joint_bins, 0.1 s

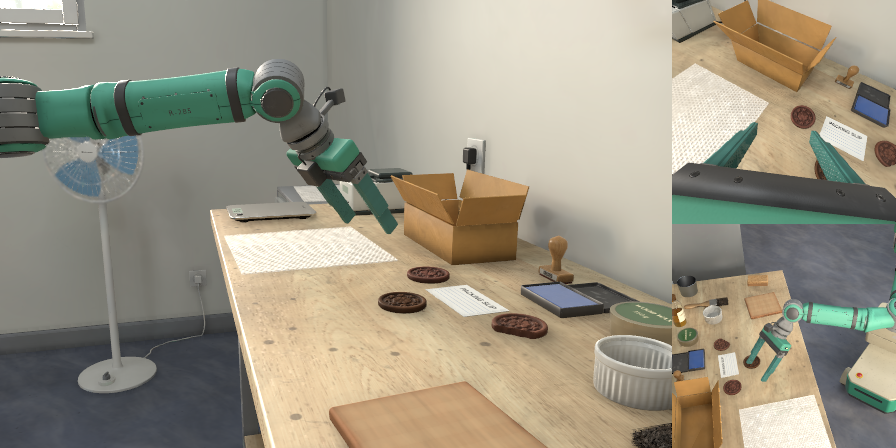R joints -23 82 83 84 -56 -67 136, 855 -248 109, 59 -23 -78, -35 -94 1, 96. Camera -23 -709 323, 84 50 -22, 51 -86 -1

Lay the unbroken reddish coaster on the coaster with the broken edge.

136 125 128 116 132 136 131 191
